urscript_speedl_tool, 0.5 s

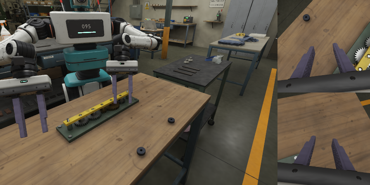R -313 330 353, 24 80 -54, -92 0 -40, 44. L -60 333 541, 4 83 -55, -100 0 -7, 50. Base. Camera 443, 1 48 88, 100 -2 0

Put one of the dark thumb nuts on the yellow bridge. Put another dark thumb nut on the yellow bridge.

speedl(in_tool([0.000, 0.000, 0.000, 0.00, 0.00, 0.00]), a=5) # right
rq_move(166) # right
speedl(in_tool([0.010, -0.016, 0.001, 0.07, 0.09, -0.09]), a=5) # left
rq_move(156) # left
set_base([0.000, 0.000, 0.000])
